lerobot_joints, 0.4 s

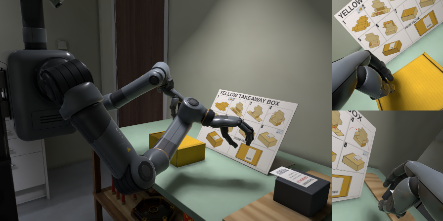R joints 19 26 -21 99 -33 -85 76, 636 -338 940, 37 -35 -86, 53 -68 50, 32, tips 17 24 123, 26 70 124, 6 75 124, -15 70 121. L joints 47 13 -35 97 25 -99 49, 595 -19 962, -18 -7 -98, -98 11 17, 5, tips 17 -36 124, 24 -58 125, 6 -58 124, -14 -58 121. Torso joints 632. Base. Camera -109 -876 1261, 58 78 -23, 80 -60 2
{"right_j1.pos": 19.1, "right_j2.pos": 25.9, "right_j3.pos": -21.3, "right_j4.pos": 98.6, "right_j5.pos": -32.8, "right_j6.pos": -85.3, "right_j7.pos": 75.5, "right_grip.pos": 34, "right_thumb_x.pos": 16.9, "right_thumb_y.pos": 23.6, "right_thumb_z.pos": 123.3, "right_index_x.pos": 25.6, "right_index_y.pos": 69.8, "right_index_z.pos": 124.4, "right_middle_x.pos": 5.6, "right_middle_y.pos": 74.7, "right_middle_z.pos": 124.3, "right_ring_x.pos": -14.7, "right_ring_y.pos": 70.2, "right_ring_z.pos": 121.2, "left_j1.pos": 46.8, "left_j2.pos": 12.9, "left_j3.pos": -35.3, "left_j4.pos": 96.7, "left_j5.pos": 25.2, "left_j6.pos": -99.1, "left_j7.pos": 48.8, "left_grip.pos": 5, "left_thumb_x.pos": 17.1, "left_thumb_y.pos": -36.4, "left_thumb_z.pos": 123.7, "left_index_x.pos": 24.5, "left_index_y.pos": -57.9, "left_index_z.pos": 124.9, "left_middle_x.pos": 5.6, "left_middle_y.pos": -58.1, "left_middle_z.pos": 124.5, "left_ring_x.pos": -13.5, "left_ring_y.pos": -57.8, "left_ring_z.pos": 121.2, "t1.pos": 632.1, "forward.pos": 0.0, "left.pos": 0.0, "turn_left.pos": 0.0}

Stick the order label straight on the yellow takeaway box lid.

{"right_j1.pos": 27.8, "right_j2.pos": 26.1, "right_j3.pos": -26.5, "right_j4.pos": 69.8, "right_j5.pos": -49.6, "right_j6.pos": -92.9, "right_j7.pos": 94.0, "right_grip.pos": 25, "right_thumb_x.pos": 18.1, "right_thumb_y.pos": 30.7, "right_thumb_z.pos": 122.1, "right_index_x.pos": 25.2, "right_index_y.pos": 66.5, "right_index_z.pos": 124.0, "right_middle_x.pos": 5.6, "right_middle_y.pos": 71.0, "right_middle_z.pos": 123.7, "right_ring_x.pos": -14.9, "right_ring_y.pos": 70.1, "right_ring_z.pos": 121.2, "left_j1.pos": 46.5, "left_j2.pos": 13.1, "left_j3.pos": -35.4, "left_j4.pos": 97.2, "left_j5.pos": 24.9, "left_j6.pos": -99.0, "left_j7.pos": 49.0, "left_grip.pos": 6, "left_thumb_x.pos": 17.1, "left_thumb_y.pos": -35.8, "left_thumb_z.pos": 123.8, "left_index_x.pos": 24.5, "left_index_y.pos": -57.8, "left_index_z.pos": 124.9, "left_middle_x.pos": 5.6, "left_middle_y.pos": -57.1, "left_middle_z.pos": 124.5, "left_ring_x.pos": -13.9, "left_ring_y.pos": -57.4, "left_ring_z.pos": 121.2, "t1.pos": 632.4, "forward.pos": 0.0, "left.pos": 0.0, "turn_left.pos": 0.0}
